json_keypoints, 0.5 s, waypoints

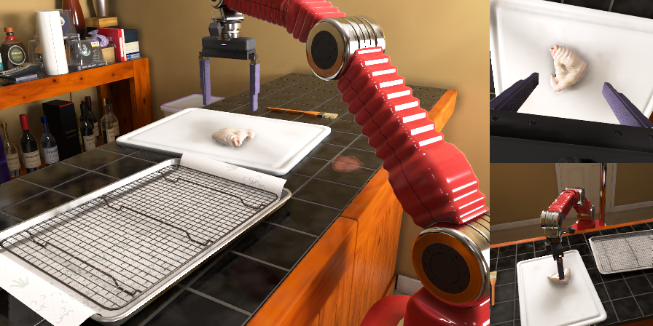R 641 -286 110, 0 0 -100, 100 7 0, 128. Camera 4 679 413, 48 -79 -38, -85 -52 -1
{"arm": {"points": [641.2, -285.5, 230.0, 567.2, -290.8, 110.2, 714.8, -280.7, 109.9]}}

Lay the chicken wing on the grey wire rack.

{"arm": {"points": [640.3, -283.5, 216.0, 566.8, -288.5, 95.8, 714.5, -279.1, 96.2]}}
